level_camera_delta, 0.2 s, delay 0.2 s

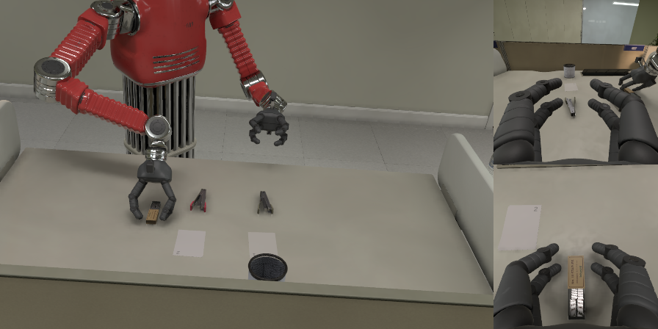R -201 906 1192, -1 79 -62, -100 0 2, 50, tips 18 -33 147, 18 33 147, -18 33 147, -18 -33 146. L 115 784 1453, -11 0 -99, -99 0 11, 42, tips 18 29 146, 18 -29 146, -18 -29 147, -18 29 147. Camera 932, 3 52 85, 100 -7 0

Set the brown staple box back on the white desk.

R500458510t500500500i500500500m500500500r500500500 L500500500500500500501t500500500i500500501m500500500r500500500
